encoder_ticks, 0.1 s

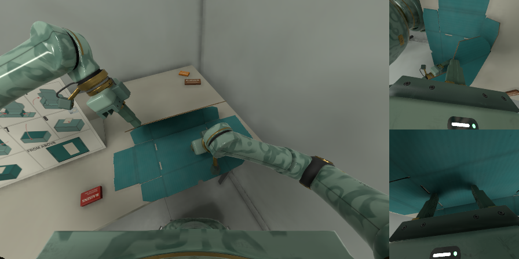R joints 51 23 -68 123 63 -117 95, 439 -31 18, 44 18 -88, -37 93 0, 80. L joints 87 56 -66 118 140 -107 21, 423 179 180, -14 -38 -91, 95 20 -23, 0. Torso joints 244. Base. Head 0 54. Camera 178 1 488, 58 0 -81, 0 -100 0
2632,2312,1275,3447,2769,717,3128,80,3037,2681,1296,3387,3643,829,2281,0,244,0,0,2048,2048,2668

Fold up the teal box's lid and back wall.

2625,2318,1277,3437,2765,744,3115,80,3067,2630,1266,3241,3715,786,2295,0,243,0,0,2048,2048,2668
